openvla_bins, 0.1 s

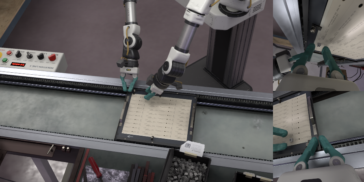R -36 -9 1485, -10 99 0, -98 -10 18, 2. L 49 11 1444, -45 49 75, -19 77 -61, 18. Camera 1191, -7 -65 -76

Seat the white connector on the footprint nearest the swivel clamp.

128 128 128 128 128 128 0 128 127 127 128 128 128 64
